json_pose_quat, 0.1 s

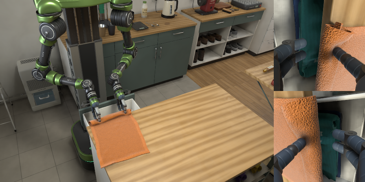R 368 -93 812, 49 -1 -87, -87 1 -50, 44, tips 0 -32 146, 12 30 147, -12 30 146. L 371 93 812, 50 0 -87, 87 0 50, 44, tips 0 32 146, 12 -29 147, -12 -30 147. Base. Camera 1425 -376 1901, -69 37 -62, 46 89 2
{"right": {"position": [0.368, -0.093, 0.812], "rotation": [0.179, -0.680, 0.687, -0.183], "gripper": 0.044, "thumb": [0.000, -0.032, 0.146], "index": [0.012, 0.030, 0.147], "middle": [-0.012, 0.030, 0.146]}, "left": {"position": [0.371, 0.093, 0.812], "rotation": [0.184, 0.684, 0.681, 0.183], "gripper": 0.044, "thumb": [0.000, 0.032, 0.146], "index": [0.012, -0.029, 0.147], "middle": [-0.012, -0.030, 0.147]}, "base": [0.000, 0.000, 0.000]}

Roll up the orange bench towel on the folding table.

{"right": {"position": [0.368, -0.092, 0.808], "rotation": [0.215, -0.672, 0.674, -0.218], "thumb": [0.000, -0.031, 0.146]}, "left": {"position": [0.371, 0.092, 0.808], "rotation": [0.220, 0.677, 0.668, 0.218], "gripper": 0.043, "thumb": [0.000, 0.031, 0.146], "index": [0.012, -0.030, 0.147]}}
